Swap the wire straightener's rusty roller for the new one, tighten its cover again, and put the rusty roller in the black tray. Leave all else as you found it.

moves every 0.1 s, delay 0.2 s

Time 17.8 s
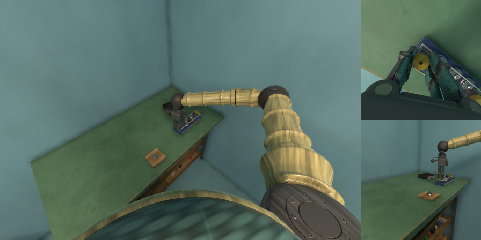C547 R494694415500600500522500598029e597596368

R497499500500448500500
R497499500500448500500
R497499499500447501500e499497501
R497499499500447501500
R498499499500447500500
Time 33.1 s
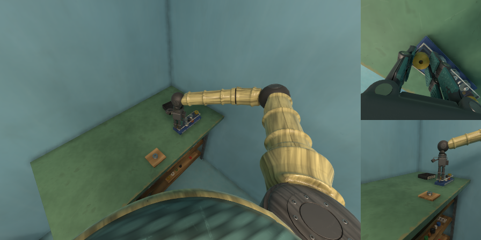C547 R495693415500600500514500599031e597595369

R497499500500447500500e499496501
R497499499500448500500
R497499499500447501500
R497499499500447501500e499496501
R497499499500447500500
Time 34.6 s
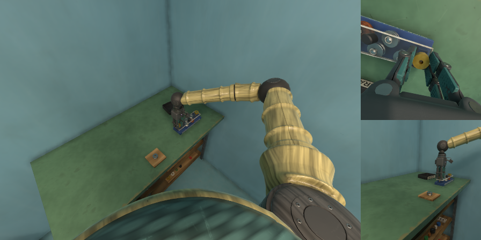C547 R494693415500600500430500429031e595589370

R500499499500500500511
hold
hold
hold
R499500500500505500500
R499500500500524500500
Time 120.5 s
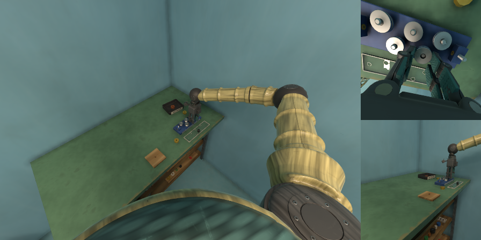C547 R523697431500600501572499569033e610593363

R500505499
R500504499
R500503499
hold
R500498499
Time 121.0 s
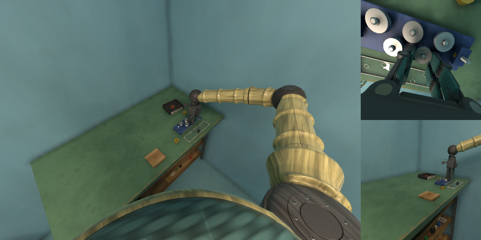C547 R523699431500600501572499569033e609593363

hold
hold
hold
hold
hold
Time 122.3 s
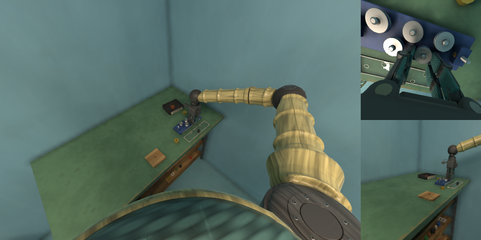C547 R523699431500600501572499569043e609593363

R499497500
R499489500499500500500
R500483499
R500480499501500501500
R500477498503500503494
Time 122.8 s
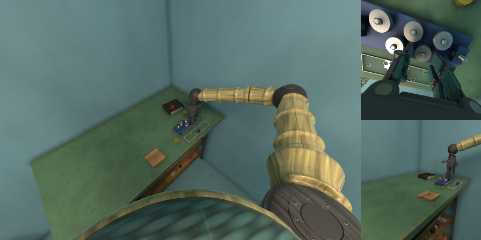C547 R523695431500600500572500569042e610591363

R501468495506500506500
R505468488508500508500
R511478476510500511500
R515488467512499513500e552499459
R517494463512499513500
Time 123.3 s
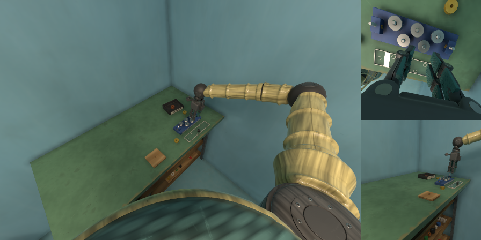C547 R525682426488598513572500569036e625585353

R514501467511500511500
R507513480508500509500
R501518491505500506500
R499512498
hold
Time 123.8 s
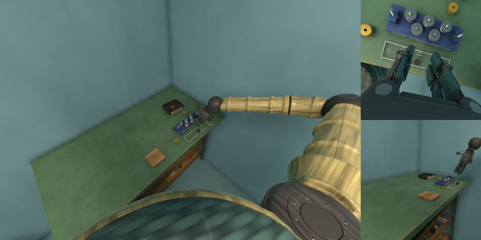C547 R531684413471591530572500570036e642587337

hold
hold
hold
hold
R499501501
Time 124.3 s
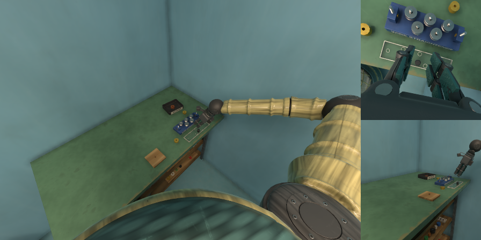C547 R531685413470591530572500570036e642587337

hold
hold
hold
R499515500
R499529501
R499532501
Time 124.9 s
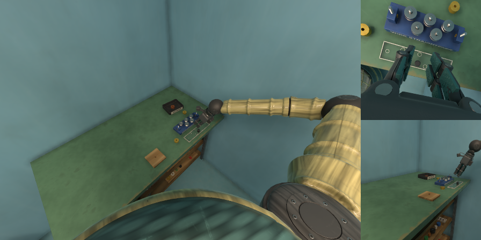C547 R531686413470591530572500570036e641588338

R498526501
R499520500e495511503
R499515499
R499509499
R499504500
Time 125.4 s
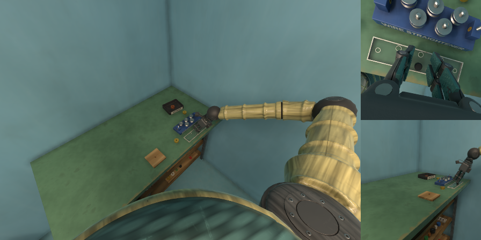C547 R530701413470591530572501570036e638593341

R500501500
R500500499
R500499499501500500464
hold
R499499500500500500500
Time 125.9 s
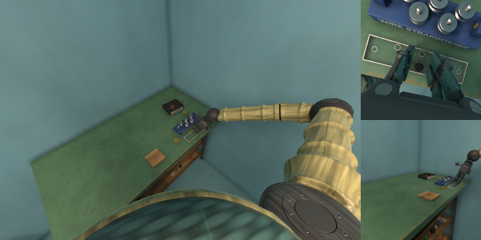C547 R530703413470591530572500570036e638593341

hold
hold
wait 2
R500500499
R500499498
hold
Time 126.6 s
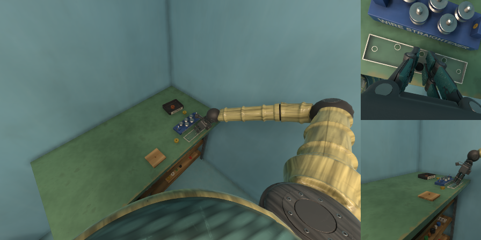C547 R530703413470591531572500570017e638593341

hold
hold
R500493500
R500485500
R499476499
R499469499
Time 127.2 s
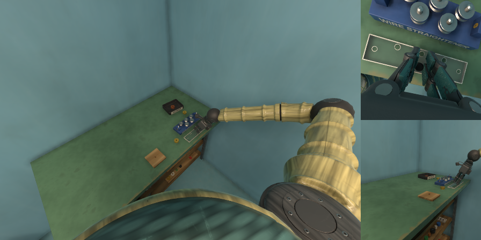C547 R531701413470591530572500570017e639592340

R497460502
R493457506
R483465516
R473477526e479501521
R468489532e473504526
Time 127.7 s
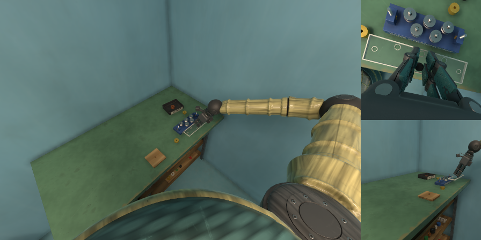C547 R528682415470590531572500570017e639586340

R470498530e472505525
R477503523e476505520
R484508515e482506514
R492513507e490507507
R497515502
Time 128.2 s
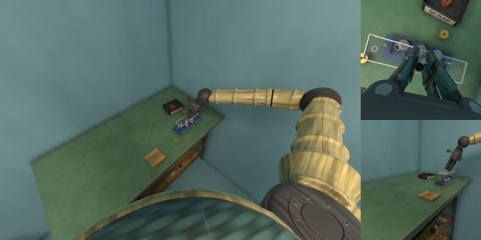C547 R514679430470591530572500570017e626588352

R500510500
R500503499
hold
hold
hold
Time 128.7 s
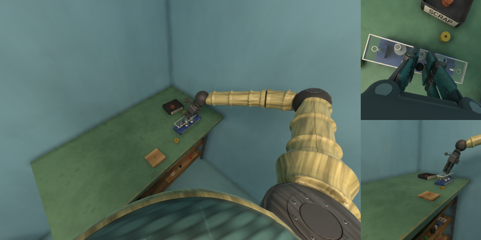C547 R513685431470591530572500570017e625590353

R499501500
R499503500
R499505499
R499505499
R500504500
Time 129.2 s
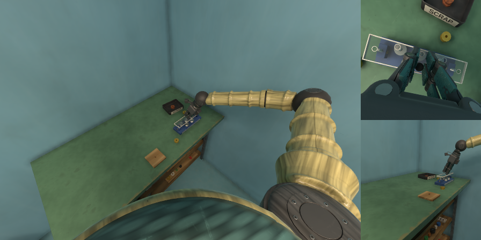C547 R513686431470591530572500570017e624591353

R500504500
R500504499
R500504499
R500504500
R499505500
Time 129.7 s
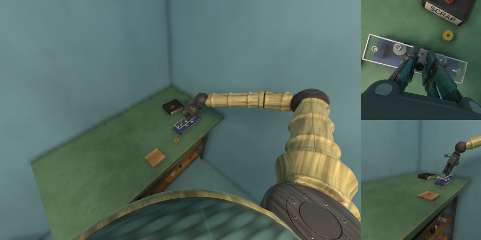C547 R513689431470591530572500570017e624592353

R499505500
R500504499
R500504499
R500504499
hold
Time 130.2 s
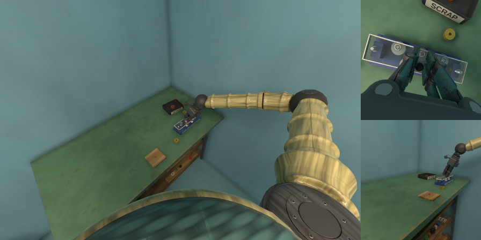C547 R513691431470591530572500570017e623593354

hold
R499499500
hold
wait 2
R500500499500500500517
hold
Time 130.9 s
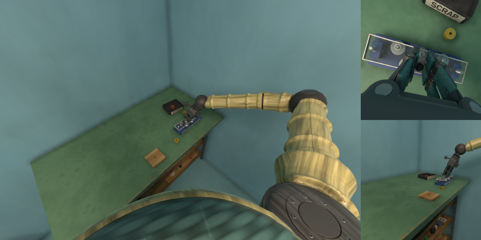C547 R513692431470591530572500570017e623593354

hold
hold
R499499500
R499494500
R499488499
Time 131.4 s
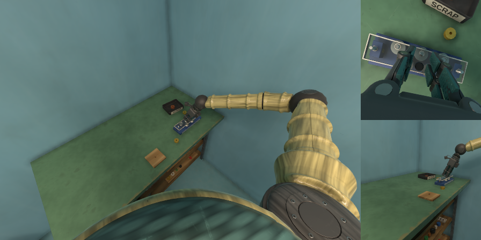C547 R513692431470591530572500570033e623593354

R499482499499498500500
R500479499498496499522
R499480505497493496500
R497482513496490494500
R494489522496487492500
